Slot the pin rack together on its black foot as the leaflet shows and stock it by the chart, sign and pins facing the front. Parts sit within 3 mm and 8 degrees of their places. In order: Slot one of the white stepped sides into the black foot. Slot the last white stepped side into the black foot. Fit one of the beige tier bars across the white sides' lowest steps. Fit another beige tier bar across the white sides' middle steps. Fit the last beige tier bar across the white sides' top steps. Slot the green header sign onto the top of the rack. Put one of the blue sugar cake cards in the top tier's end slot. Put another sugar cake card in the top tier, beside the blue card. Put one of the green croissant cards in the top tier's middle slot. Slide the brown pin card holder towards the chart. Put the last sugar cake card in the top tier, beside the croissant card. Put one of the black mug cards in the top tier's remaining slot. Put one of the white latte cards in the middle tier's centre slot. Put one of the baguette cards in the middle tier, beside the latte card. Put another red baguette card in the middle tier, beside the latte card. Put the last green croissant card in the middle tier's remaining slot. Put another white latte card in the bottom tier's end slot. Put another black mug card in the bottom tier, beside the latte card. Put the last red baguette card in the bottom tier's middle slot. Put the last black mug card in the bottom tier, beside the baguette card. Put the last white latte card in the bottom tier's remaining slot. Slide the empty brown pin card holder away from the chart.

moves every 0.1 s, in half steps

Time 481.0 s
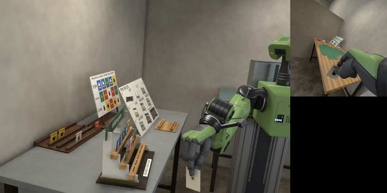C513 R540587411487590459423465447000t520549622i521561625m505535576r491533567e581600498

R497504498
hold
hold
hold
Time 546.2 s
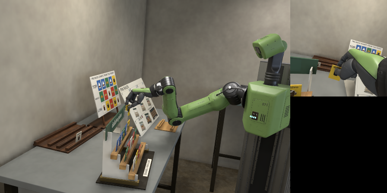C513 R490588561453587486421466551000t521548620i521560625m505535576r491533567e552609600

B442501529
R500500498500500500500 B449501528
B457501525
B467501520
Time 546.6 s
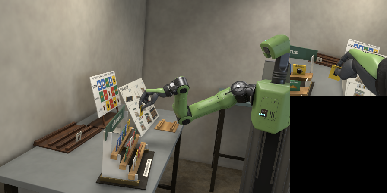C513 R506588563454587482418466545000t521548620i521560625m505535576r491533567e565609607

B478501514
R496502498 B490502508
R496502498 B499502511
B504502524
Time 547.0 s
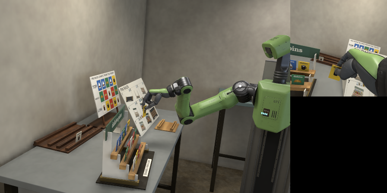C513 R509588560455587481416466542000t521548620i521560625m505535576r491533567e568609608

R500500496 B505502541
B506502553
R502500498 B507502560
R500500498 B508502559
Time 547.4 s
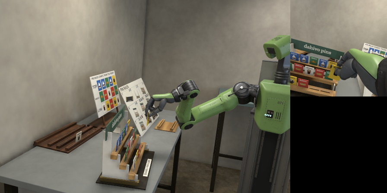C513 R514588528459587473410466527000t521548620i521560625m505535576r491533567e564609588

B507502551
B505502537
B502502519
R501498504
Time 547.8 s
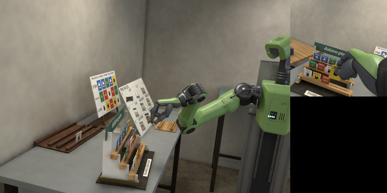C513 R518588511461587470408466519000t521548620i521560625m505535576r491533567e563609572

hold
hold
R501500498
hold
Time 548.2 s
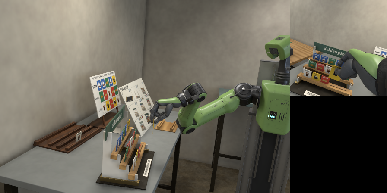C513 R518588511461587470408466519000t521548620i521560625m505535576r491533567e563609572

hold
R486524504500504500500 B500500500
R471552506498506499500
R459572511498508501500
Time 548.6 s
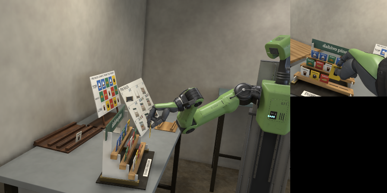C513 R514596512460587471409466522000t521548620i521560625m505535576r491533567e564610576

R457580516498508501500
R463574518498508499500
R472560517498506499500
R484534510
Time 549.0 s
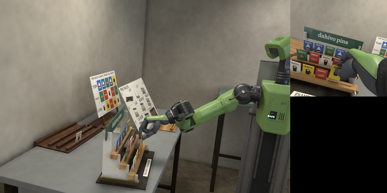C513 R506610516459587472410466528000t521548620i521560625m505535576r491533567e565613586

hold
hold
R502498499500500500500
R500500500
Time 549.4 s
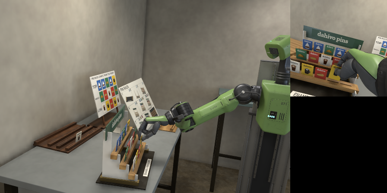C513 R506611516458586472410466528000t521548620i521560625m505535576r491533567e565613587

R500508500
R501514498498500499500
R501512498
R501508498
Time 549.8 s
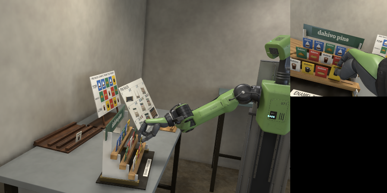C513 R506613516459586471410466528000t521548620i521560625m505535576r491533567e566614588

R500506500
R500504500
R502502501
R501502502
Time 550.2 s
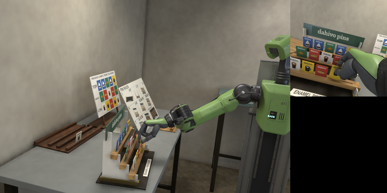C513 R506614516459586471410466528000t521548620i521560625m505535576r491533567e566614588

R501504502
R500506500
R501506498501500498500
R502508499
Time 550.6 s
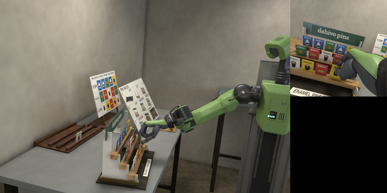C513 R506615516459587471410467528000t521548620i521560625m505535576r491533567e566614589

R502506499
R501504498
hold
hold
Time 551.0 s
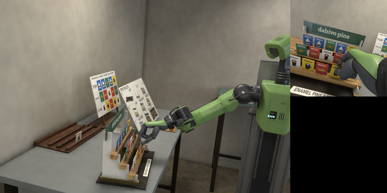C513 R506616516460587471410467528000t521548620i521560625m505535576r491533567e566614589

hold
Rt501490504i500508499
Rt502484505i499508499
Rt503480506i499508499
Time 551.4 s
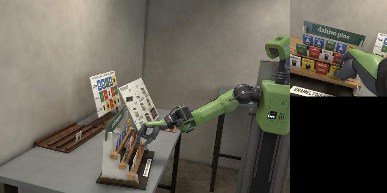C513 R506616516460587471410467528000t522537625i520567624m505535576r491533567e566614589

Rt500495502i500505501
Rt498506499i501501501
Rt497509498i501498501
hold
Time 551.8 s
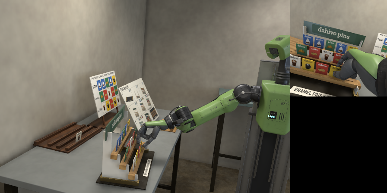C513 R506616516460587471410467528000t520539625i521568625m505535576r491533567e566614589

Rt499503499
hold
hold
R500490500
R502478501
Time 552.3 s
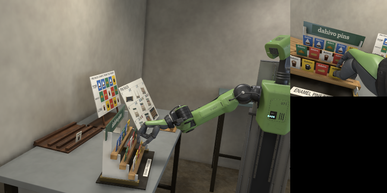C513 R506615516459587471410467528000t520541624i521567625m505535576r491533567e566614588

R502468499501500502500
R502462494
R497446476495496503500
R494432457486492504500
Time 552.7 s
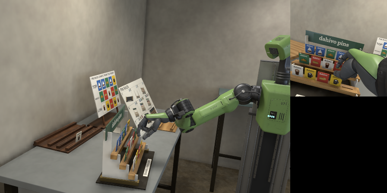C513 R506604512458585468410466527000t520541624i521567625m505535576r491533567e565613584

R495424446484490506500
R497422447484488506500
R499420448484488506500
R499420448484488506500
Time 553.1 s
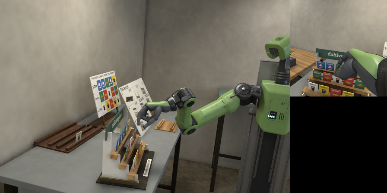C513 R506587500459579454409466523000t520541624i521567625m505535576r491533567e564610570

R502422446482488505500
R502424446484488504500
R504434453486488504500
R503446463488490505500
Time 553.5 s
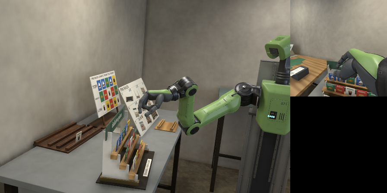C513 R506571489462572443408466519000t520541624i521567625m505535576r491533567e564604557

R502470480
R502490494
hold
hold
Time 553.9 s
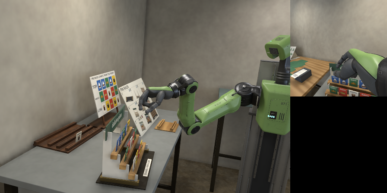C513 R506569487462571441408465518000t520541624i521567625m505535576r491533567e564603554

R500500500
hold
B503500496
B512500486
B525499470
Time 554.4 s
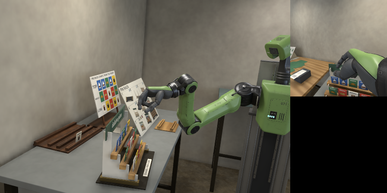C513 R505568488461571441408465519000t520541624i521567625m505535576r491533567e563603554

R497504497 B538498454
R494504498 B548497442
B556497435
R498500500 B560496430
